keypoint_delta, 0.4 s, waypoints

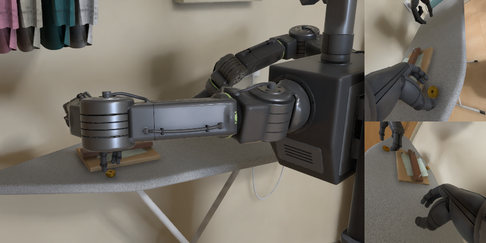R 44 444 1268, 0 100 0, -95 0 31, 30, tips 13 18 104, 20 60 105, 6 60 105, -8 34 55, -18 33 50. L -188 489 1085, 0 100 -1, -34 -1 -94, 45, tips 12 -11 105, 20 -68 105, 5 -68 105, -8 -34 55, -18 -33 50. Base. Camera 1405, 0 32 95, 100 0 0

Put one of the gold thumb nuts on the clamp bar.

R500500500504500499496500502t500500500i500501500m500500500r499500500l501500500 L499523499509500525493499480t501487499i500507500m500507499r500501499l501500500 B500500500
